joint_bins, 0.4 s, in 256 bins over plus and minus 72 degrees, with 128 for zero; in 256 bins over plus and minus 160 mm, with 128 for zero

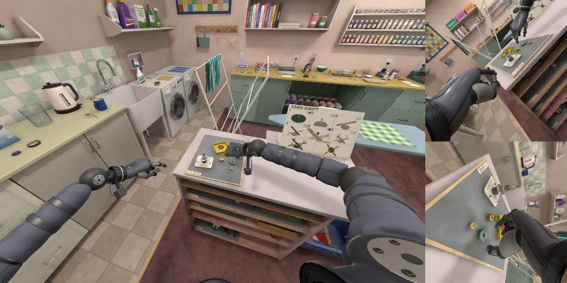R joints 49 56 -65 94 51 -37 -21, 620 -294 57, 41 -29 -86, 58 81 1, 30, tips 14 16 125, 15 78 126, 6 44 74, -10 40 66, -21 39 59. L joints 43 43 -52 95 80 -39 -25, 585 113 99, 20 -29 -94, -54 77 -35, 0, tips 33 -78 95, 29 -109 121, 6 -40 64, -9 -37 59, -22 -37 54. Torso joints 788. Base. Head -17 40. Camera 131 -26 629, 73 -22 -64, -29 -96 0

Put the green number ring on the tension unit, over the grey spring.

127 128 128 127 128 129 128 81 128 128 128 128 128 128 128 128 128 128 128 128 128 128 128 128 128 128 128 128 128 128 0 128 128 128 128 128 128 128 128 128 128 128 128 128 128 128 128 128 128 128 128 128
